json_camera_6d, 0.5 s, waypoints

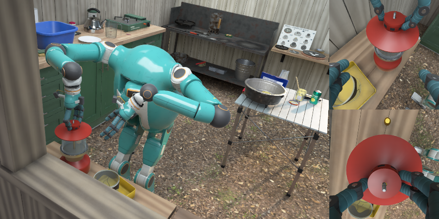R -381 58 1173, -14 86 48, 21 -45 87, 45, tips 0 -32 146, 12 31 146, -12 30 146. L -242 72 1174, -77 59 25, -10 -49 87, 113, tips 0 66 146, 12 -64 147, -12 -64 147. Base. Camera 912, 13 -87 -48
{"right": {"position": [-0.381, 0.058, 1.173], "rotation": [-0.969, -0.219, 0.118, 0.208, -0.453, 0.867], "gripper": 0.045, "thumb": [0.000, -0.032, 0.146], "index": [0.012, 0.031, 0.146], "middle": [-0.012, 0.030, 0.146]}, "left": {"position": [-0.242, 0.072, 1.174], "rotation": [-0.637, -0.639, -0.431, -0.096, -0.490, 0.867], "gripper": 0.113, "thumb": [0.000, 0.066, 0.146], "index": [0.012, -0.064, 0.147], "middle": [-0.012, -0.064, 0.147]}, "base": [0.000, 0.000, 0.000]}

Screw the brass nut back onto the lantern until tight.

{"right": {"position": [-0.381, 0.055, 1.173], "rotation": [-0.968, -0.222, 0.117, 0.209, -0.456, 0.865], "gripper": 0.057, "thumb": [0.000, -0.039, 0.145], "index": [0.012, 0.037, 0.146], "middle": [-0.012, 0.037, 0.146]}, "left": {"position": [-0.242, 0.071, 1.174], "rotation": [-0.638, -0.637, -0.432, -0.098, -0.490, 0.866], "gripper": 0.113, "thumb": [0.000, 0.066, 0.146], "index": [0.012, -0.064, 0.147], "middle": [-0.012, -0.064, 0.147]}, "base": [0.000, 0.000, 0.000]}
